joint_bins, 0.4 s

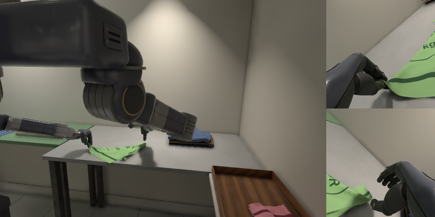R joints 19 65 -89 51 46 -13 26, 727 -33 868, 38 21 -90, 79 42 44, 41, tips 15 19 124, 21 75 126, 4 75 125, -13 75 122, -28 77 109. L joints 61 62 -111 84 -7 -30 84, 611 267 821, 41 0 -91, -91 1 -41, 0, tips 13 -43 125, 21 -52 126, 5 -50 126, -13 -47 121, -28 -49 109. Torso joints 582. Base. Camera -263 -401 1259, 95 24 -21, 25 -97 2

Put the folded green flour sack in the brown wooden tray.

138 86 177 173 34 90 161 117 128 128 128 128 128 128 128 128 128 128 128 128 128 128 128 128 128 128 128 128 128 128 0 128 128 128 128 128 128 128 128 128 128 128 128 128 128 128 128 128 128 128
